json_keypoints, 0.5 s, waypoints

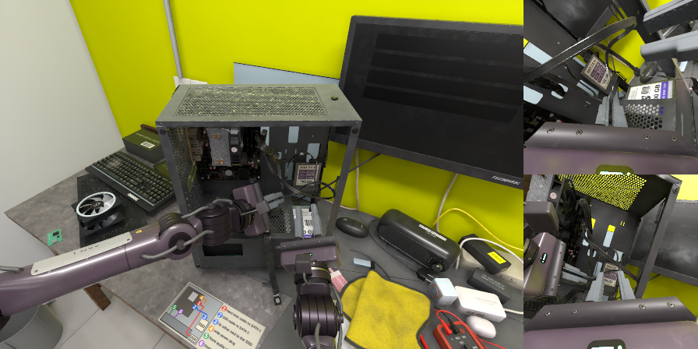R 541 -100 263, 97 -4 25, -13 -92 38, 24. L 629 -42 222, 68 -67 -29, -60 -28 -75, 5. Base. Head 0 38. Camera 142 0 680, 79 0 -61, 0 -100 0
{"right": {"points": [425.1, -96.2, 233.5, 544.1, -80.4, 255.0, 538.4, -120.5, 271.6]}, "left": {"points": [547.1, 38.4, 256.3, 621.6, -45.6, 212.0, 636.7, -38.4, 231.0]}, "base": [0.0, 0.0, 0.000], "head": [-0.001, 0.658]}

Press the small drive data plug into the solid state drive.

{"right": {"points": [422.2, -107.9, 226.8, 537.4, -74.1, 248.4, 541.0, -117.5, 252.5]}, "left": {"points": [540.7, 55.9, 258.7, 601.6, -40.5, 219.9, 617.4, -32.4, 229.9]}}
